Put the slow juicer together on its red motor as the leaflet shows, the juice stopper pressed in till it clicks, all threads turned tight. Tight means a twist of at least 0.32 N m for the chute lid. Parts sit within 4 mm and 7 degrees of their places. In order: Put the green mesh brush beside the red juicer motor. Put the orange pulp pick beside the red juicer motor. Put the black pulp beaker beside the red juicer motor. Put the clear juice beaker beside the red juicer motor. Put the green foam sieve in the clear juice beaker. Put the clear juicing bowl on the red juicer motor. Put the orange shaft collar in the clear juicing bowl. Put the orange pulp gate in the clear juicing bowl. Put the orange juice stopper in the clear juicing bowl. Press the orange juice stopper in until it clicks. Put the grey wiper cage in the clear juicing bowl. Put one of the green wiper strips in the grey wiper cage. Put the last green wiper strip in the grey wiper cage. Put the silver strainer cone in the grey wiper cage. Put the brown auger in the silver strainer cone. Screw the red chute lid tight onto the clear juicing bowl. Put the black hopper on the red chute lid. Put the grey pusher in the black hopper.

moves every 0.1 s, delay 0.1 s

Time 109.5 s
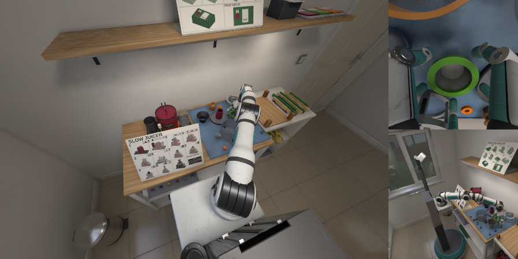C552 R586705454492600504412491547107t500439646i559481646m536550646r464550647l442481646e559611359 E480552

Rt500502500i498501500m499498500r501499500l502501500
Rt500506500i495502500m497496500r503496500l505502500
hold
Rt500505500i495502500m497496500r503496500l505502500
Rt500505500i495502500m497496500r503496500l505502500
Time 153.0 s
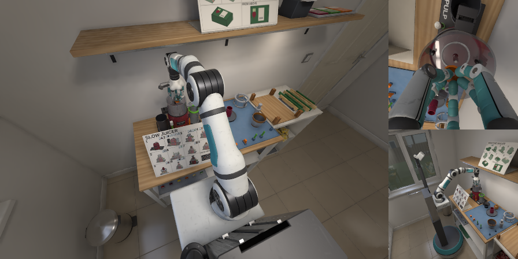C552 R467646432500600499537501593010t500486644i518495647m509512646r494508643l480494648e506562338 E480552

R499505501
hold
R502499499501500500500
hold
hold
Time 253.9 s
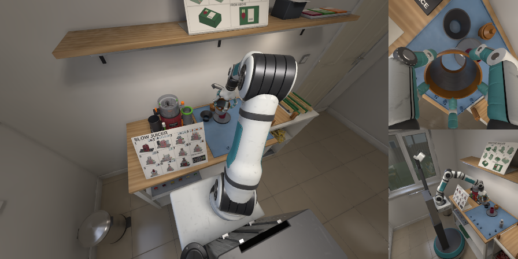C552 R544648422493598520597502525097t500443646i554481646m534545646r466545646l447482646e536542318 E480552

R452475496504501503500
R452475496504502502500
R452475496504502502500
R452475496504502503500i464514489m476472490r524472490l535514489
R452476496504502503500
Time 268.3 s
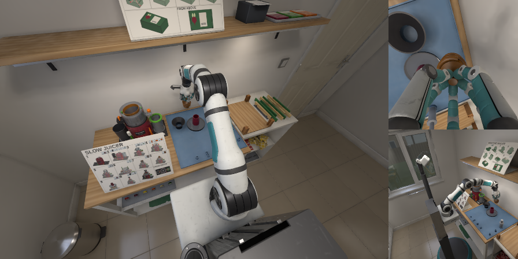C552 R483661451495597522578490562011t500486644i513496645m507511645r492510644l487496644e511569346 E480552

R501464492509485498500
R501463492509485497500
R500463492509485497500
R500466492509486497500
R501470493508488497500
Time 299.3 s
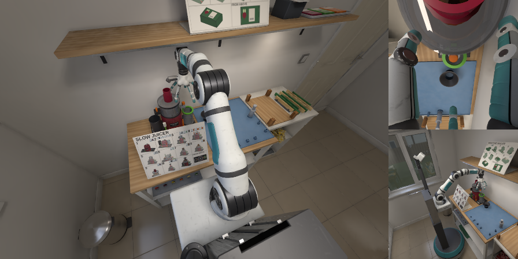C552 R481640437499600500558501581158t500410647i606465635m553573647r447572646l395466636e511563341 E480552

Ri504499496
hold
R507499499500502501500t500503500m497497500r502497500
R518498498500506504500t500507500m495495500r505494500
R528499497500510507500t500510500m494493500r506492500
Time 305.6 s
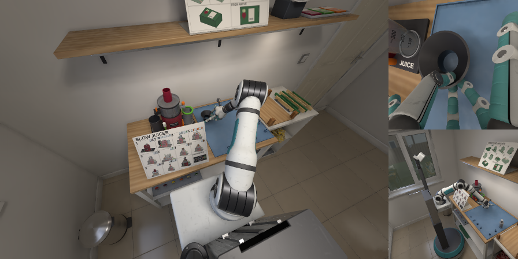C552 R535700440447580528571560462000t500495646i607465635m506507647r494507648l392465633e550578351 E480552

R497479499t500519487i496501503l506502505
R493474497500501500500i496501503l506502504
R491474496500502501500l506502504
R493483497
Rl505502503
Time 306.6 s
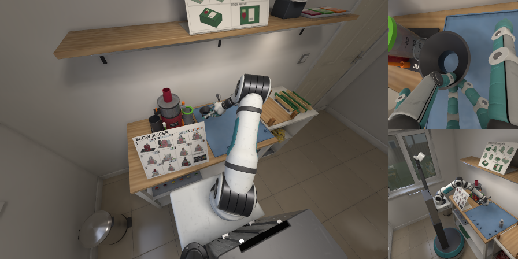C552 R531689439447580529569561461000t500495646i600467640m506507647r494508647l407470644e547570347 E480552

R490480496500502500500l503501501
R483467494501503500500
R478458492501503501500
R475454491500503501500
R474454492500504501500
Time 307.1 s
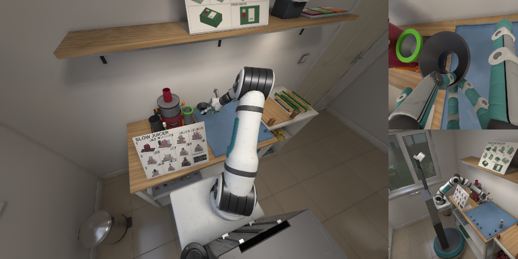C552 R524674437448579532567561459000t500495645i600467640m506507647r494508647l410471645e543561341 E480552

R474454492500504501500
R475454492500504501500
R475454491500504501500
R474455491500503502500
R473455492501503502500
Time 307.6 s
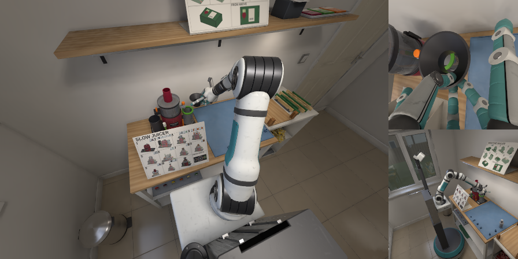C552 R510650433449578536563562453000t500495645i600467640m506507647r494508647l411471645e535547326 E480552

R473455492501504501500
R473455491500504501500
R472456490500504501500
R471457491500504501500m488485488r514481485
R470458491500503501500
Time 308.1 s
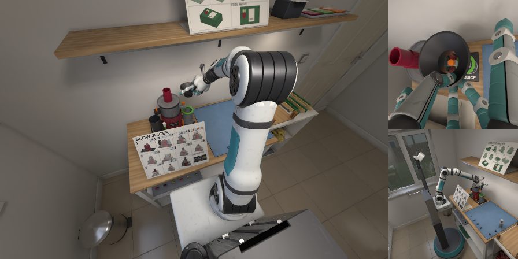C552 R494626429451577541558564449000t500495645i600467640m506507647r494508647l411471645e529538311 E480552

R467461490500503501500
R463465489500504501500
R459473488500504500500
R455483488500503498500
R457495489499503498500
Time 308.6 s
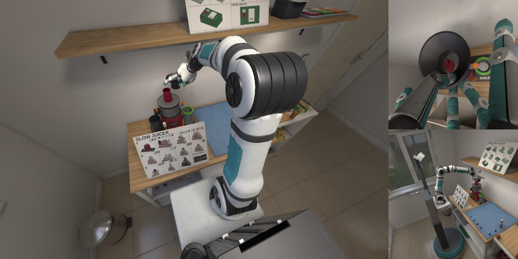C552 R474608423454577544554563445000t500495645i600467640m506507647r494508648l411471645e525535300 E480552

R465504491499502499500
R478507493500501499500
R492504496
hold
hold
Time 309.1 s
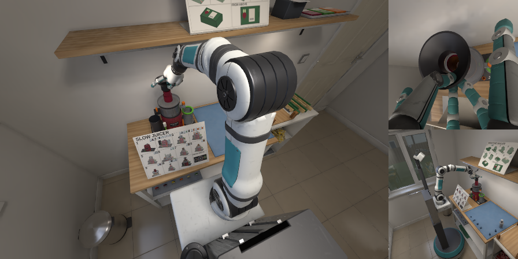C552 R460610420458579545555562443000t500495645i600467640m506507647r494508648l411471645e522535300 E480552

hold
hold
hold
R503499500m488486489r515481484
hold
hold
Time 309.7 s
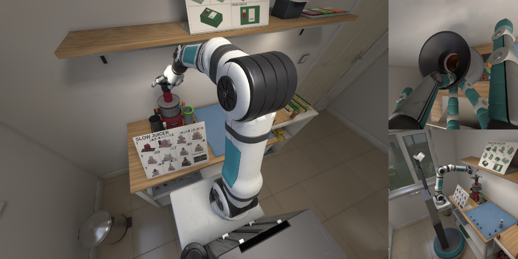C552 R461610420457579545555562443000t500496645i600467640m506508648r494508648l411471645e522535300 E480552

hold
R501501499
R501504499500501500500
R501507499
R501509499
R502513499t501520485r515480483
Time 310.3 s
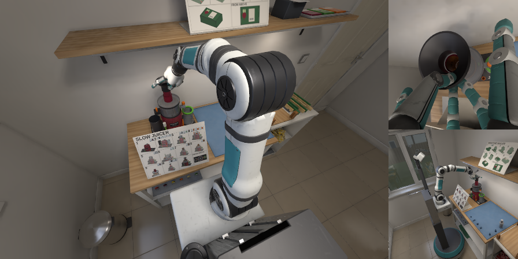C552 R461612420458579545554562443000t500496645i600467640m506508648r494508648l411471645e522535300 E480552

R502517499
R502515499500500500500
R502511499
R502506499
hold
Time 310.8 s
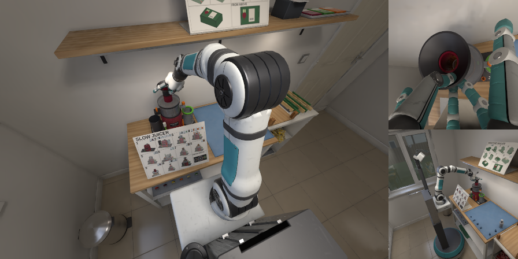C552 R461620420458579545554561443000t500496645i600467640m506508648r494508648l411471645e521536302 E480552

hold
hold
Rt500511493m494493495r508489492
Rt500501500m500499500r500499500
Rt500499500m500501500r500501500
R501499499
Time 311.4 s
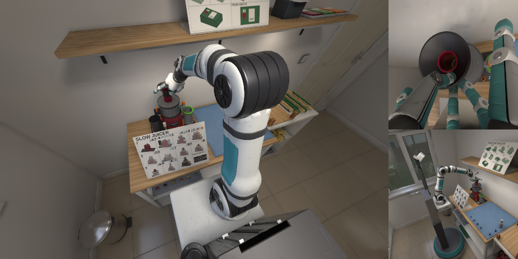C552 R461621420458579545554561443002t500494646i600467640m507509648r494509648l411471645e521536302 E480552

Rt500500499m500500499r500500499
Rt500499499m501501499r500500499
Rt500495499i501500499m502503499r498503499l498500499
Rt500489500i506498495m504505499r497505499l489496494
Rt500491501i505498496m502504499r497504499l487496492
Ri512496490l484495490
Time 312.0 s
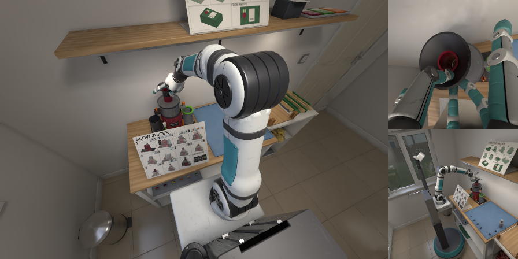C552 R461621420458579545554561443014t500486645i600467640m509512647r491513647l405469642e521536302 E480552

Rl486496490
Rl490497492
R503496498i507498494l494498495
R506491495i507498494
R508487492i504499496r500499500
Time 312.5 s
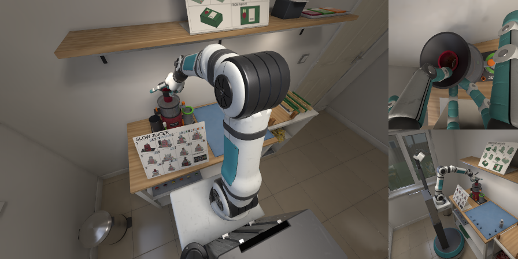C552 R461620420458579545554561443018t500483646i609464632m510514646r490514647l388464630e521536302 E480552

R509485492i502499498
R507489494500499499500i502499498
R504495497
Ri502500498
hold
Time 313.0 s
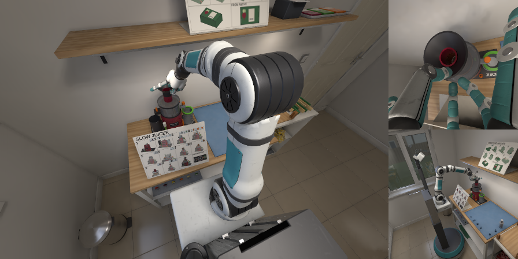C552 R464615417458579544555561443018t500483646i613463629m510514646r490514647l387464629e523535298 E480552

hold
R512500500501497496500t500496500m502503500r498503500
R524502502502494492500t500493500m504505500r496506500
R531505504502491489500t500490500m506508500r494509500
R534508506502489487500t500489500m507509500r493510500
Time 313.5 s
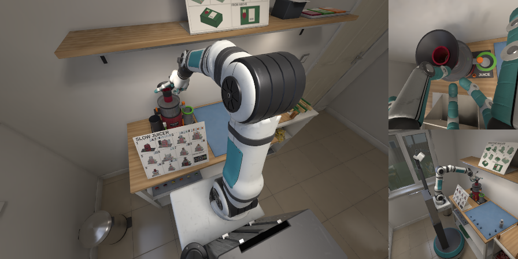C552 R470616418462582543564557448026t500478646i613464629m512517646r488517647l387464629e523534298 E480552

R536510508502488485500r495507500
R536511508502488485500
R535512507501488486500
R534512507501488486500
R534512507501487486500
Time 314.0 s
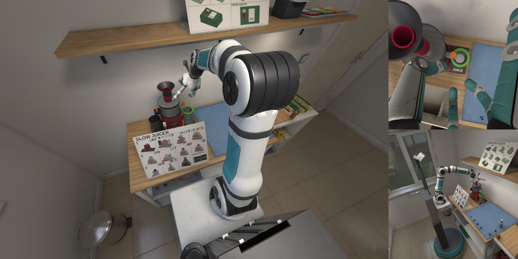C552 R489622422475589539586538467046t500469646i613464629m518525646r482525647l388464629e525536302 E480552

R534512508500487486500
R534512508500487486500
R534513508500488486500
R534513508499487486500
R534513508498487487500
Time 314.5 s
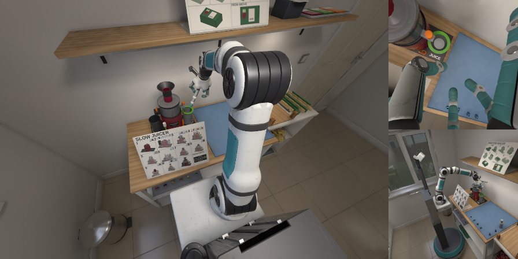C552 R507630427490593534599514490046t500469646i613464629m518525646r482525647l388464629e526538309 E480552

R533512508498487487500
R533513508498487487500
R533513508497487487500
R533513508496487487500
R533513508496486487500
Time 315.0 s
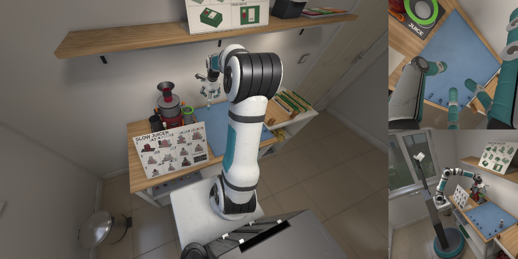C552 R526638432505596528598490516046t500469646i613464629m518525646r482525647l388464629e528542317 E480552

R533513508496486488500
R534513508496487488500
R533513508495487488500
R533513508494487488500
R533513508494487488500
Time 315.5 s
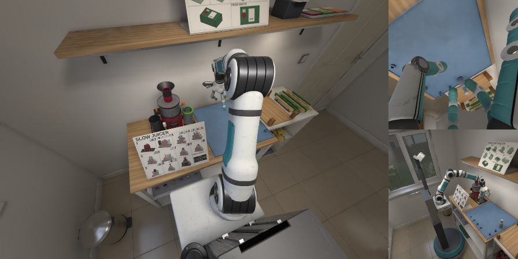C552 R544645436520595523586472542046t500469646i613464629m518525646r482525647l388464629e530547326 E480552

R533514508494487488500
R533513508493487489500
R532513508493487489500
R533513507493487489500
R533514507492487489500
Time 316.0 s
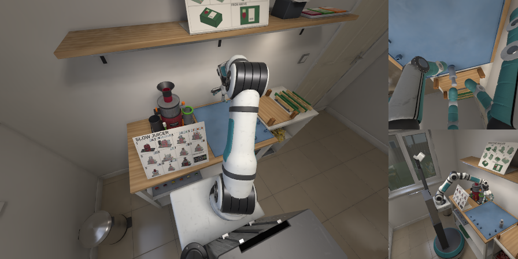C552 R562653441535592517565463566046t500469646i613464629m518525646r482525647l388464629e534554335 E480552

R533514508491487489500
R533514508491487489500
R532513508491488489500
R532513508490488490500
R533514508490488490500
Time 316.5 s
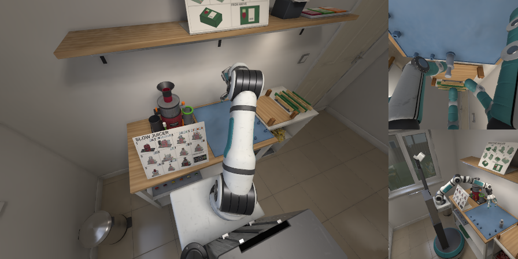C552 R581661446549586512540466585046t500469646i613464629m518525646r482525647l388464629e538564344 E480552

R533514508490488490500
R533514508489489490500
R533514508488489490500
R533514507488489490500
R533514507488489491500
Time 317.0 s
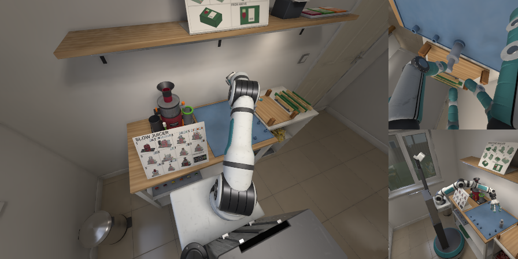C552 R599669450562578506514481597046t500469646i613464629m518525646r482525647l388464629e543579353 E480552

R533515507488490491500
R530515507490491492500
R526513505492493494500
R515507502
R504502500499499499500
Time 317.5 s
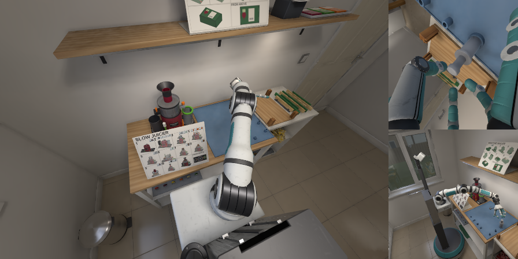C552 R616677454571570502497500600046t500469646i613464629m518525646r482525647l388464629e549596359 E480552

hold
R499498498
R500499498
R506505499
R511511500
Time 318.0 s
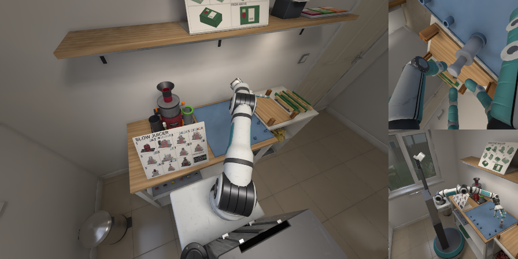C552 R616677454572570502497500600046t500469646i613464629m518525646r482525647l388464629e549598359 E480552

R513512500
R511509500
R506505499501500499500
hold
hold
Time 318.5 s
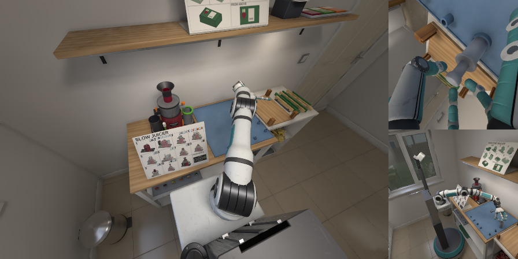C552 R622683455572569502497500600046t500469646i613464629m518525646r482525647l388464629e552604360 E480552

hold
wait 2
R498498498
R497498497
hold
hold
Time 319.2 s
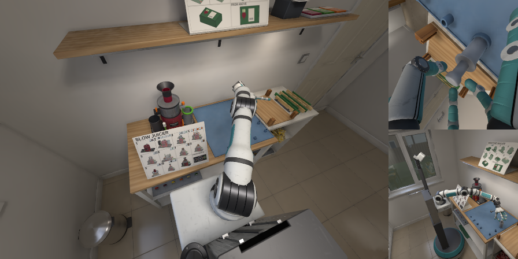C552 R621682454572569502497500600046t500469646i613464629m518525646r482525647l388464629e552603360 E480552

hold
Rt500502500m499499500r502498500
Rt500506500m497496500r504495500
Rt500509500m495493500r506493500
Rm494492500r503496500
Rt500505500m497496500r503495500
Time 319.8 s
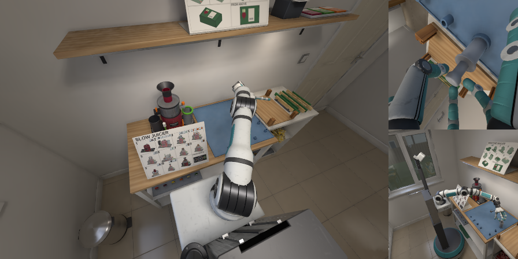C552 R621682454572569502497500600034t500476646i613464629m515521647r486520647l388464629e552603360 E480552

Rm498498500r501498500
Rt500510495i497501503m495493495r506491495l502500502
Rt500521487i494502505m489484489r512483488l505502505
R499495499t500520488m489485490r512484489l506502505
R499486499i494502505m490487491r511485490l507502506
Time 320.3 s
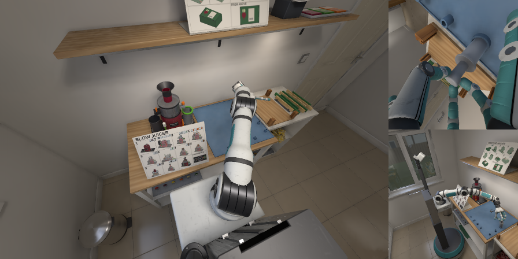C552 R621682454572569502497500600024t500480645i609465632m512516645r488517646l390464632e552603360 E480552

R496477498500499501500t500521487i494502505m488485490r512483489l506502505
R485471494501497503500t500522486i494502505m487484489r512482488l506502505
R473468491502495504500t500524484i494502504m486483487r513480486
R464465489503494506500t500527481i494502504m485481485r515479484l504501503
R460466487503493507500t500528480i493502504m485480484r516478483
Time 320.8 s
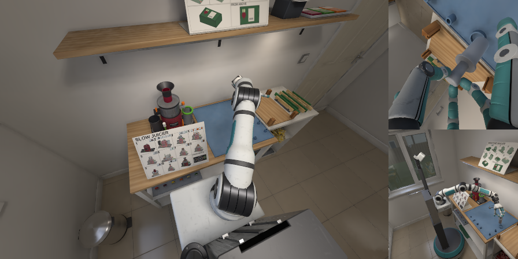C552 R613670452569572508491498600023t500481645i601468639m512516645r488516646l399467639e549588356 E480552

R458466487503492507500i493502504
R458467487504492507500i493502504
R457467487504492507500t500528480i494502503m484479483r516477482
R457468487504492506500i495501502
R458468487504491506500
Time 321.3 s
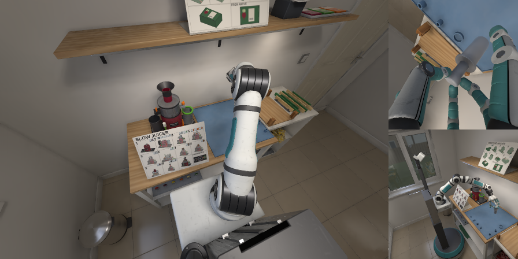C552 R590652447557579523477488597023t500481645i591470644m512516645r488516646l400467640e541562342 E480552

R458468487504491506500
R458467487504492506500
R458468487504492506500
R458468488505491505500
R458469488505491505500
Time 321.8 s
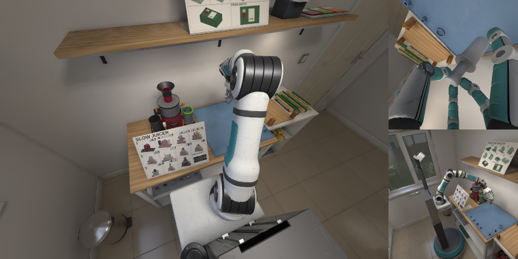C552 R566635441544582538464478590023t500481645i589471645m512516645r488516646l400467640e534546324 E480552

R458469487505491505500
R458469487506491504500
R458468487506491504500
R458469488506491504500
R458469488506491504500
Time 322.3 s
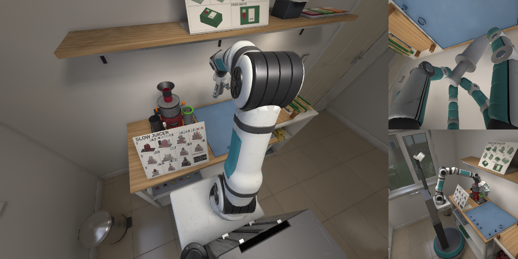C552 R542618435530579553451465580023t500481645i589471645m512516645r488516646l400467640e529537307 E480552

R458470488506491504500
R458470488506491503500
R458471487506491502500
R457472487507491502500
R457471488507491502500
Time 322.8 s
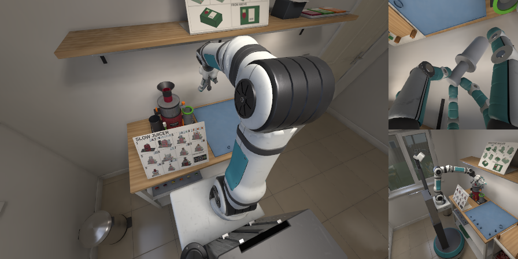C552 R518602429516573566441454566023t500481645i589471645m512516645r488516646l400467640e528533292 E480552

R456472488507490502500
R456474488507490500500
R455476489508489499500
R453479490508488498500
R452484491507488495500m483480483r517477482
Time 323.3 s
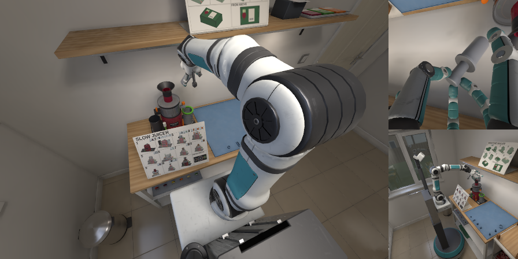C552 R493588424503563578430446546023t500481645i589471645m512516645r488516646l400467640e528532282 E480552

R453489493506487492500
R457496496504487490500
R462501498503487488500
R469504501501488487500
R476506503499489487500
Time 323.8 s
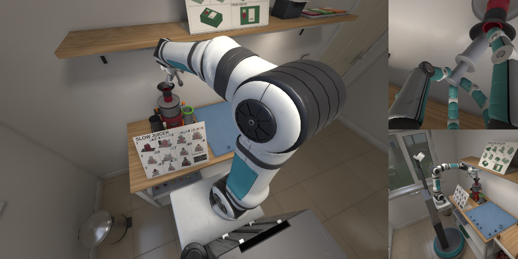C552 R468585421495557582412458523023t500481645i589471645m511516645r488516646l400467640e526532284 E480552

R481506504497490487500
R484505505497491488500
R486505505497492488500
R488506505496492488500
R489505505496492489500
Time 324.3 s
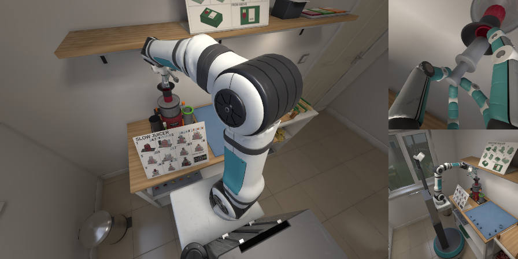C552 R458589424496563578402482509023t500481645i589471645m511516645r488516646l400467640e520534292 E480552

R490504505496493491500
R492504505496493491500
R493503504497494492500
hold
hold
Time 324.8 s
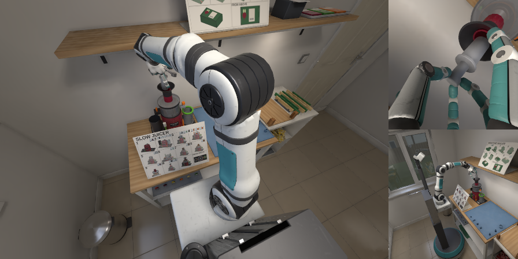C552 R452592427498569573400499497023t500481645i589471645m511516645r488516646l400467640e514536299 E480552

R502499499500500500500
R502499499
hold
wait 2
R503498499
R504499500
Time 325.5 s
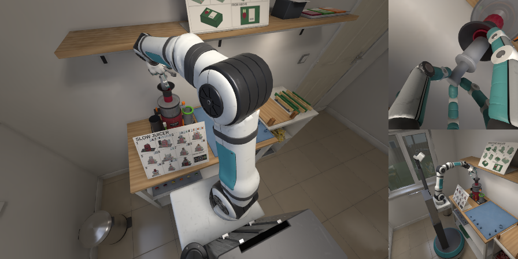C552 R452592427498569573400500497023t500481645i589471645m511516645r488516646l400467640e514536300 E480552

R504499500
hold
hold
R502499499501500499500
R502500499503500498500
R502502499
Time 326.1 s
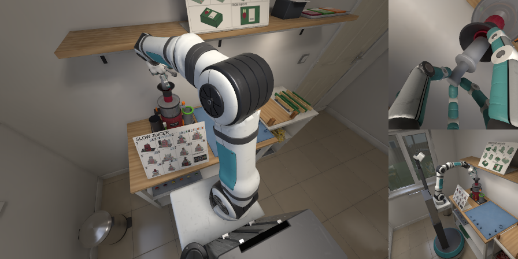C552 R453592427498568573400500497023t500481645i589471645m511516645r488516646l400467640e514536299 E480552

R502504499
R502506500
R502509500
R502514499
R502519499
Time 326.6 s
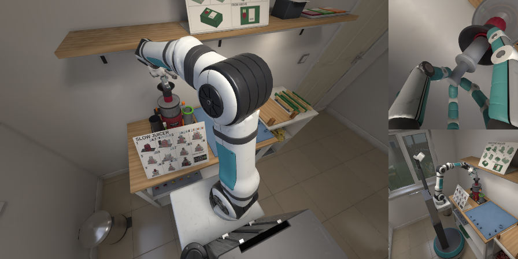C552 R453595427499567574400502497023t500481645i589471645m511516645r488516646l400467640e514536300 E480552

R502521499
R502522499
R501522499
R501522499
R502517499
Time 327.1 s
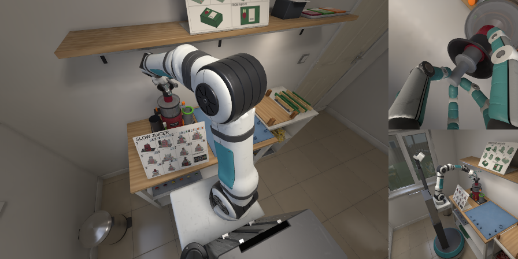C552 R453607427499567574400502497023t500481645i589471645m511516645r488516646l400467640e512537302 E480552

R502511499
R502505499
hold
hold
hold
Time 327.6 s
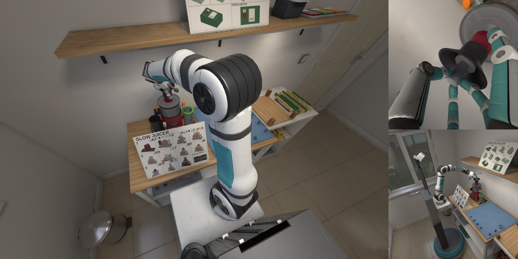C552 R453613427499567574400501497023t500481645i589471645m511516645r488516646l400467640e511538303 E480552

Rt500515492m491489493r509487492
Rt500499500m500499500r500499500
Rm500501500r500501500
Rm500501500r500501500
Rt500501499m500501499
Rt500500499r500501499
Rt500496499i502500499m503504499r497504499l499500499
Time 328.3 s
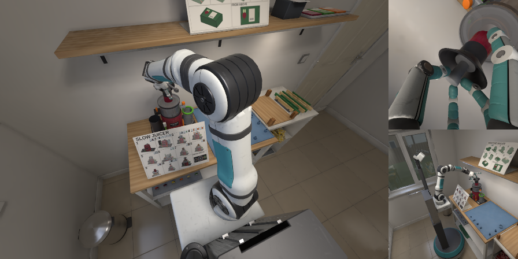C552 R453613427499567574400501497028t500479645i589471645m513518646r487518646l400467640e511538303 E480552

Rt500492500i511496494m504506500r495506499l494498495
Rt500493501i516495491m505506501r496505500l495498496
Rm503504501r498503501l488496490
R502495495t500499501i512496491m501501501
R502488488t500499501i509497492l492498493
